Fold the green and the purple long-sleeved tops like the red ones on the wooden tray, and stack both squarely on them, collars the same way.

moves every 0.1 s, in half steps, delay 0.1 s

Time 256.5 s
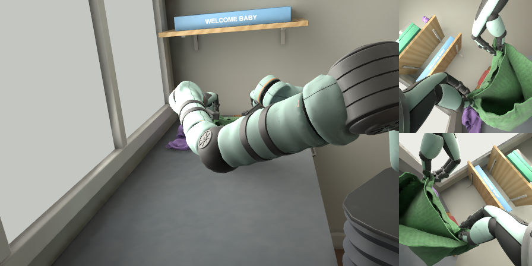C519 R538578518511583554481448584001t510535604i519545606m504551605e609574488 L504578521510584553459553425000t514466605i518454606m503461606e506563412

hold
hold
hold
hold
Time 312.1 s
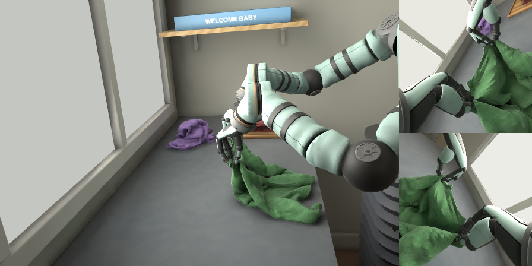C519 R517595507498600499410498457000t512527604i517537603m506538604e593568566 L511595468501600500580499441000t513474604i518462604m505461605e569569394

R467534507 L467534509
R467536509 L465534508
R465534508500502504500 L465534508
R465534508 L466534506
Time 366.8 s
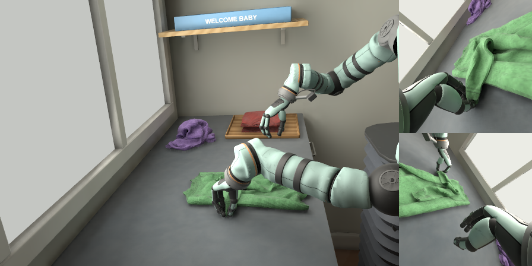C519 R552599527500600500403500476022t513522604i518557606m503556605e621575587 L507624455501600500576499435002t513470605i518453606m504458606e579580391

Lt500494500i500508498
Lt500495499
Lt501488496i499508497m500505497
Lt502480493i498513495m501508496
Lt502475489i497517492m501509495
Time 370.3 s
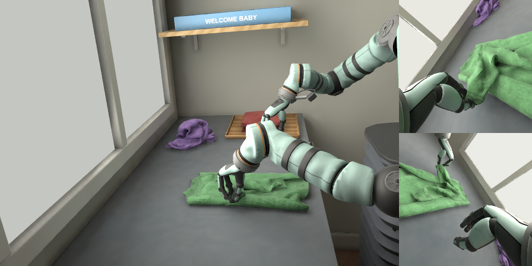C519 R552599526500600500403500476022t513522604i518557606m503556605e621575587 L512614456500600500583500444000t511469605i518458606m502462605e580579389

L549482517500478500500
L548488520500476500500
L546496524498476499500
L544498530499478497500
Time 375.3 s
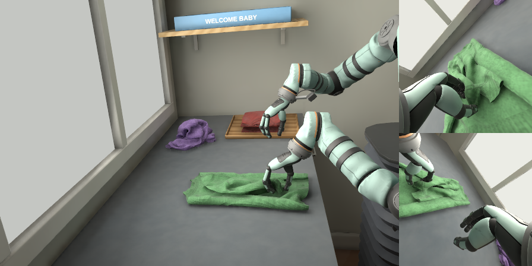C519 R552599527500600500403500476022t513522604i518557606m503556605e621575587 L545621475500600500600500498025t513480605i518442605m504442605e600599410

hold
R502498494t500495500i500505500m500505500 L503488499t500505500i500495500m500495500
R504500489 L503476499500504500500t500508500i500492500m500492500
R508502479 L503458497500508500500t500507500
R509504471 L503448497500512500500e488494504
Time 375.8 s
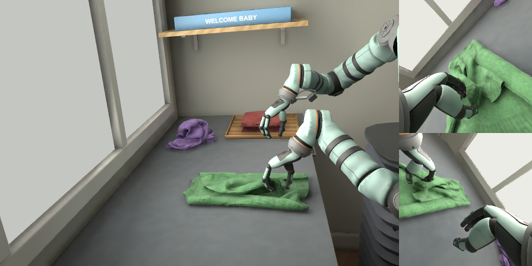C519 R552599526499600500403500476028t513519604i518560606m503560605e620576587 L545619475500600500600500497032t513483605i518438605m504438605e600599411

R510504468 L505458493500518500500m500499500
R513504466 L505474491500520500500
R512504468 L505484487500522500500
R511504470 L506486485500524500500
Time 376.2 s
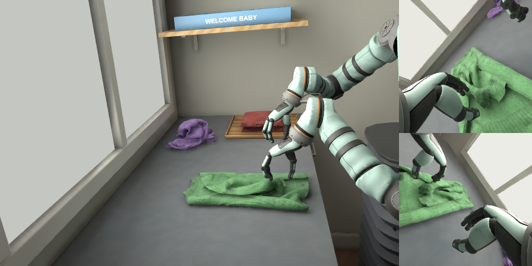C519 R554601519500600500403500476032t513517604i518562606m503561605e619578583 L546610474500600500599500485040t513487605i518434605m504434605e597598409

R511506470 L505488481500524500500
R511506470500502500500 L504490478500524500500
R511504472 L505492476500526500500
R513504473500502500500 L506492472501528498500
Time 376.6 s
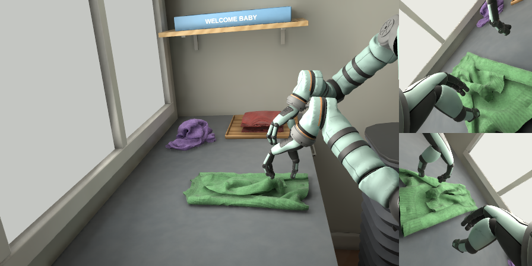C519 R556603513499600500403499477032t513517604i518562606m503561605e617581578 L547608470500600500594500466040t513487605i518434605m504434605e595595400

R512504475500504500500 L506492468501528498500
R510504478 L506492466500528500500
R510504478500502500500 L507494464500530500500
R510504480500504500500 L506496462500532500500
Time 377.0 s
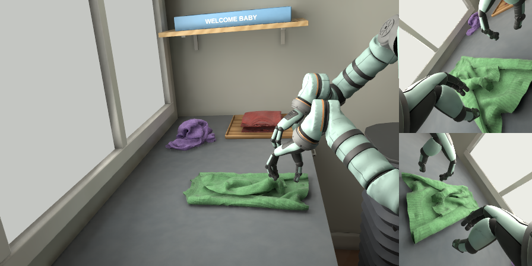C519 R558604507500600500402500479032t513517604i518562606m503561605e616584574 L548607464500600500585500447040t513487605i518434605m504434605e595590388

R509504482500504500500 L506496457500532500500
R509504486500504500500 L506496455501532498500
R509502488500504500500 L507496458501530498500
R508502490500504500500 L505496464500528500500
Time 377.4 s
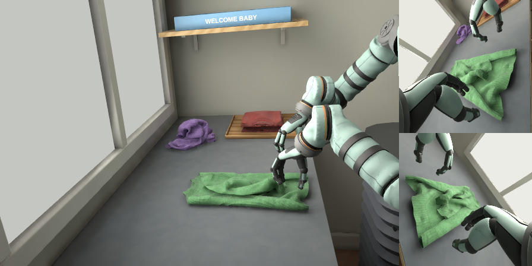C519 R560606503500600500402500482032t513517604i518562606m503561605e616587570 L549607454500600500569500428040t513487605i518434605m504434605e597583375

R507502494 L504496474500520500500
R504500500500502500500 L504498484500512500500
hold
L503496499
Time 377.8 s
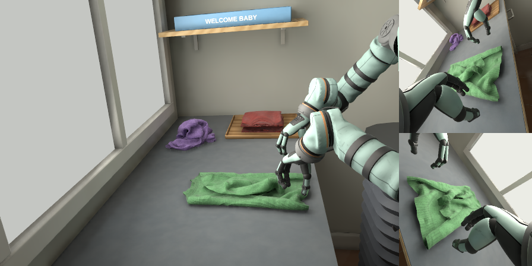C519 R561607502500600500401500484032t513517604i518562606m503561605e616588568 L550607448500600500557500418040t513487605i518434605m504434605e599578368

L502496501
hold
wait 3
L503498503
hold
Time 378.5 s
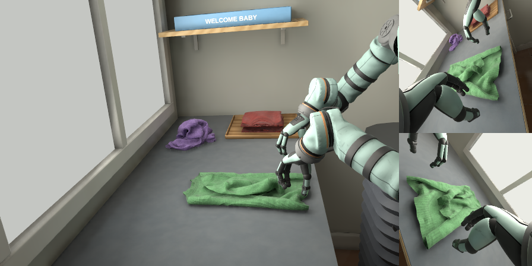C519 R561607502500600500401500484032t513517604i518562606m503561605e616588568 L549606448500600500556500417040t513487605i518434605m504434605e599578367

hold
hold
R503502497500506500500 L505502504500506500500t500498500i500501500
R504508489500512500500 L510508508500514500500t500493499i500504499m500502499
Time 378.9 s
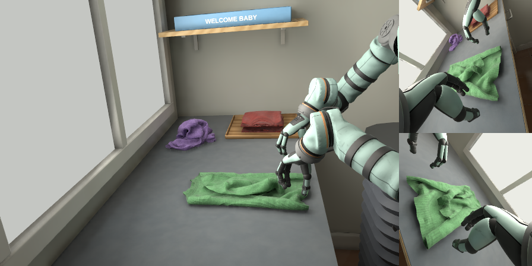C519 R561607502500600500401500485032t513517604i518562606m503561605e616588568 L550607448500600500556500417040t513487605i518434605m504434605e599578368

R505516482499516502500 L515516510500520500500t500497500i500502500m500502500
R506524479499520502500 L517524513500524500500t500496500i500503500
R505528481500520500500e506518468 L517528513500522500500t501490498i500507499m500504499
R504528484500518500500e505512476 L513526511500516500500t500499500i500501500m500501500
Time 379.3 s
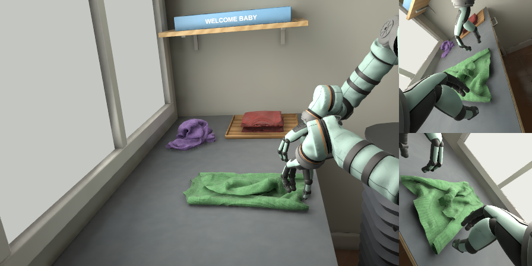C519 R562612498500600500400500498032t513517604i518562606m503561605e618592562 L553612451500600500542500409033t513482604i518437605m504436605e600579368

R504528491500514500500 L507528509500512500500t500502500m500502500
R504530495500510500500 L506530507500508500500i500498501m500500501
R503532497500508500500 L505532504500506500500
R503530499 L503530503500504500500
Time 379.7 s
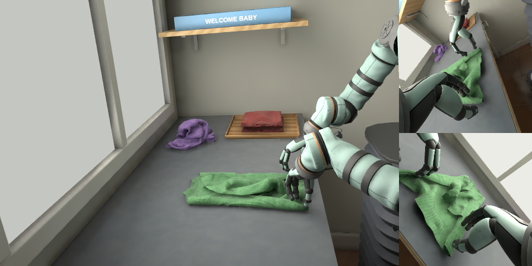C519 R562619496500600501400500508032t513517604i518562606m503561605e620594558 L554619452500600500534500406031t513482604i518438605m504438605e601581370

R503524499499502502500 L503524503
R502516501 L502516501
R502506501 L502508501
hold
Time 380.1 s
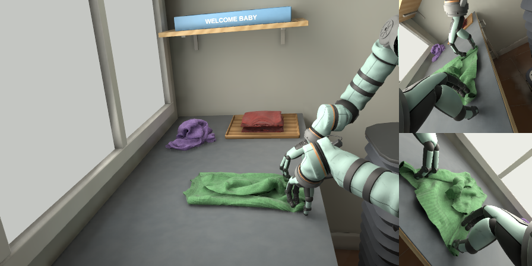C519 R562623495499600500401499510032t512517604i518561605m503561605e621595558 L554624453500600500533500406031t513482604i518439606m504438605e603583372

Rm501501500
Li500499500
hold
Rt501503501i500497500m500498501 Lt500498500i500503500m500501501
Rt500505500i500495500m500496500 Lt500496500i500506500m500504501
Ri500494500m500496500
R502506501t500506500i500494500m500495500 Lt500496501i500506500m500504501
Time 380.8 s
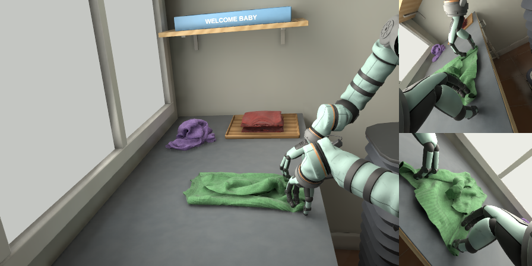C519 R562623495499600500401499510030t512517605i518560606m504560605e621595558 L554624453500600501533501406028t513481604i518441606m503440605e603584372

Ri500493500m500495500 Lt500497500i500506499m500499500
R502506501501500498500t501501499i500497499m500495500 L503502497498500499500t500496500i500506500
Ri500498499m500495500 Lt500495500i500506500
Rm500495500 L501502498i500505500
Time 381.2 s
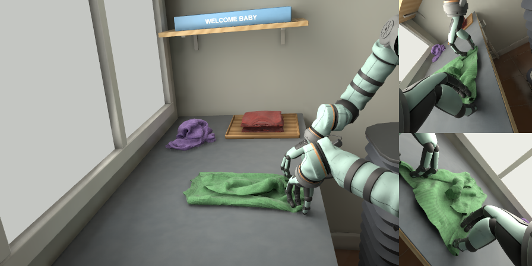C519 R562623495499600500401499510026t512518605i518558606m504556605e621595558 L554624453500600500533501406021t513477604i518448605m503440605e603584372

Rm500494500 Lt500496500i500507500m500499501
Rt501506499i500496499m500498499 Lt500495500i500508499
Rt501513498i500492498m500496498 Li500508499
Rt502520495i500487496m500494497 Lt500495500i500509498
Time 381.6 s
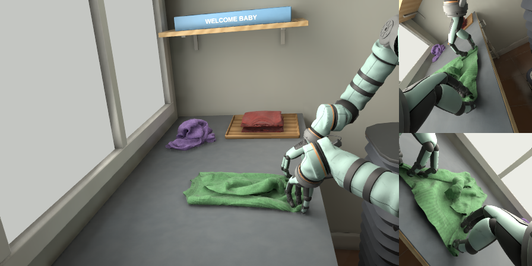C519 R562623495499600500401499510025t512518604i518557605m504553606e621595558 L554624453500600500533501406014t513472605i518452607m503440605e603584372

Rt502519495 Lt500495500i500507498
Rt502514495i499491497m500494498 Lt500495500i500507498
Rt501508497 Lt500494499
Rt501507498i500494499m500496500 Lt500492499i499501499
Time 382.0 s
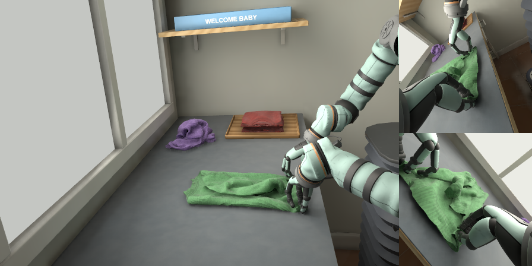C519 R562624495500600500401499510001t514534601i518547602m504549603e621595558 L554624453500600500533500406008t513469605i519457606m503440605e603584372

Rm500496500 Lt500493498i498505498m500501500
Rt501508497i500492498m500495499 Lt501485495i498510496m500504500
Rt501510497m500495499 Lt503478491i498516493m500507499
Ri499491497m500495499 Lt503475489i497516492
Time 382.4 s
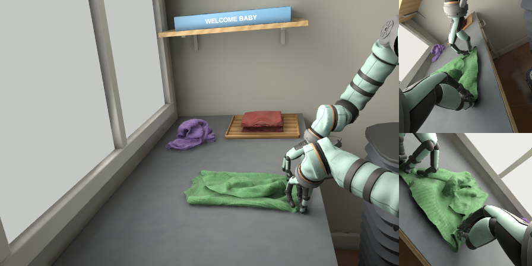C519 R562624495499600500401499510000t514534601i518546603m504546603e621595558 L554624453500600500533500406007t512468606i518458606m504440604e603584372

Rt501511496 Lm500505499
Rt501512496i499490497m500495499
Lt507483492
Ri500489496m501494498
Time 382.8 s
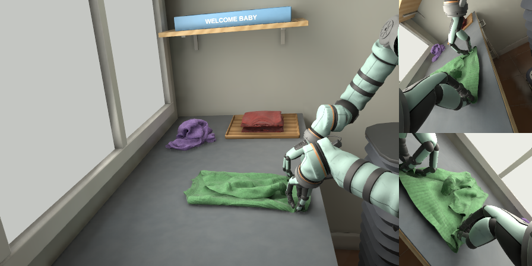C519 R562624495499600500401499510000t514534602i517546604m503545604e621595558 L554624453500600500533500406000t507458602i519462604m503444604e603584372

Rt501514495m501494498 Li497511495
Ri500488495 Lt508487494
Rm500494497
Li497512494
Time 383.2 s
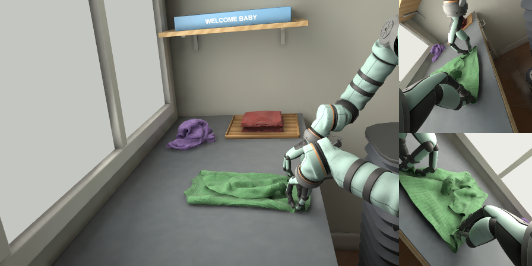C519 R562623496499600500401499510000t514533603i518546604m504544604e621595558 L554624453500600500533500406000t506457601i518462604m503444604e603584372

Rt501515494m500493497
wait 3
R504500500 L503496499
R504498500 L504490500
R507494498 L506484500500498500500
R509490499 L508482501500496500500m500503499
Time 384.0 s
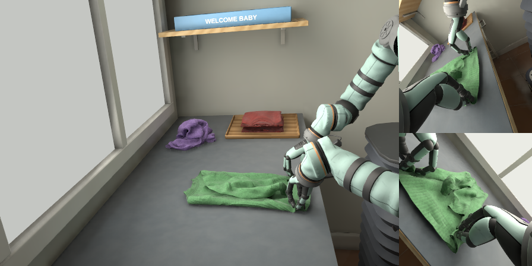C519 R562623496500600500401500510000t514533603i519546605m504543605e621595558 L554623453500600500533500406000t506457601i518462604m503445604e602583371

R509488499 L510482502500494500500
R509490499i498488495 L511484504500494500500
R513494499e502500501 L514488503500490500500
R516494497e504502501 L516490504500488500500
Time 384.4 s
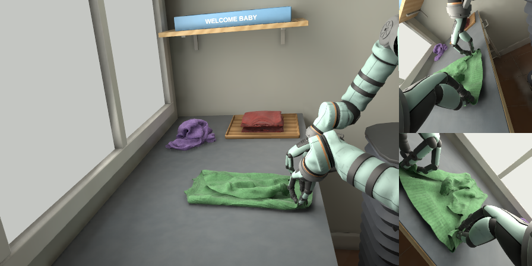C519 R564622495500600500401500510000t514533603i518546605m504543605e622596557 L556620453500600500538500407000t506457601i518462604m503445604e603583371

R516496497i499487495e504504500 L514490503500488500500
R513498499t501516493 L512492502500490500500
R509496499m500493497 L508496501500494500500
hold
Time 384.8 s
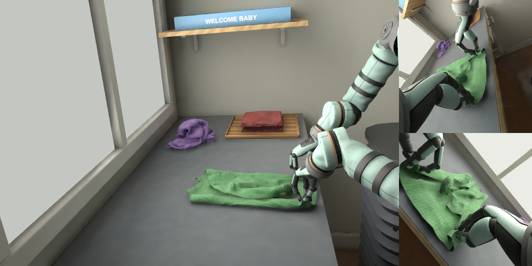C519 R566621495500600500401500510000t514533603i519545605m504543605e623597557 L559618453500600500545500411000t506457601i518462604m503445604e605584371

R502498501t501517493
hold
Ri497487494
R504498501 L505496504500496500500
R506496500t502517493 L509494505498494499500
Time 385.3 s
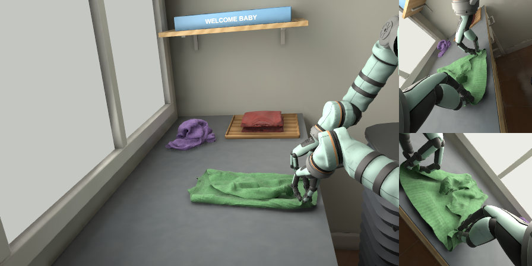C519 R566621494500600500401500510000t513533603i518544605m503541604e623597557 L559618454500600500546500411000t506457601i518462604m503445604e606585371

R509496499 L515494510498490499500
R511496500 L520494514499486502500
R513498501 L523494517499484502500
R515498499 L523494517500484500500
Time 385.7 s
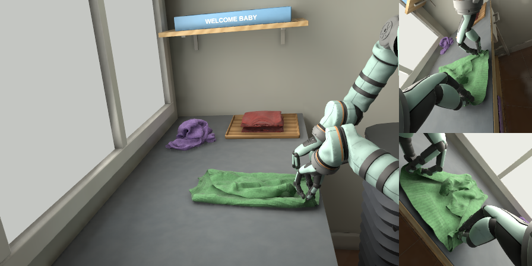C519 R568621494500600500401500510000t512533603i516545605m503541604e624597557 L562618456500600500554500416000t506457601i518462604m503445604e607587373

R515496499 L524496516500486500500
R515496499 L524498516500486500500
R518498498 L524500516500486500500
R518500498 L524500516500486500500
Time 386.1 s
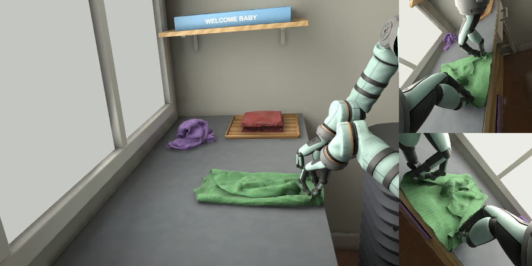C519 R571621494500600500401500510000t512533603i516545605m503541604e626598556 L567618459500600500563500422000t506457601i518462604m503445604e611591377

R518500498 L525502512500486500500
R518500498 L526504510500488500500
R520500499 L523508507500490500500
R518500498 L522510504500492500500
